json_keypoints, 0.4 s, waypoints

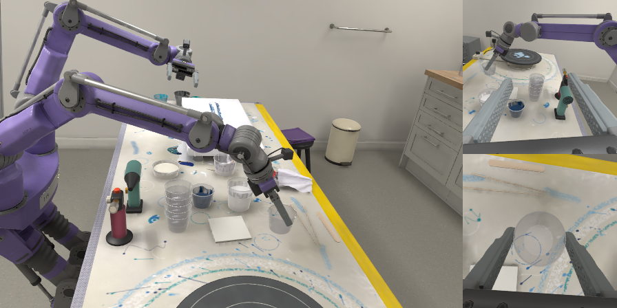R 721 -404 121, 52 4 -85, 7 -100 0, 72. L 470 57 340, -3 -99 -12, -97 0 24, 80. Camera 413 -1167 682, 18 88 -45, 98 -16 9
{"right": {"points": [658.7, -407.9, 223.7, 718.2, -357.9, 121.4, 724.5, -449.4, 121.5]}, "left": {"points": [473.6, 176.3, 353.7, 421.6, 57.2, 351.4, 518.7, 57.2, 327.7]}}

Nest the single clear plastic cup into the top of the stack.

{"right": {"points": [559.6, -371.4, 310.7, 618.8, -321.7, 208.5, 625.8, -411.5, 208.6]}, "left": {"points": [473.2, 176.5, 353.9, 421.2, 57.3, 351.5, 518.4, 57.4, 327.8]}}
